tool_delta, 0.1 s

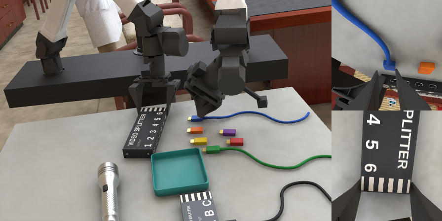R -91 494 941, -6 98 -21, -98 -2 18, 75. L 39 483 894, -63 72 30, -20 23 -95, 27. Camera 513, -5 47 88, 99 11 0

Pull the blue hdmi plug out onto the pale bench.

R500502498500499499500 L479498468493500501500
